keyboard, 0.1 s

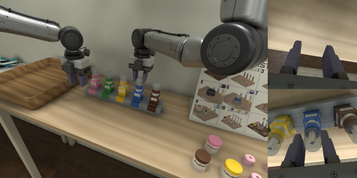R 44 280 569, 0 100 0, 93 0 -37, 32. L -212 283 517, 0 100 0, 94 0 -33, 40. Base. Camera 422, 3 51 86, 100 -6 0

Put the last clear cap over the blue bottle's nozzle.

R> z15
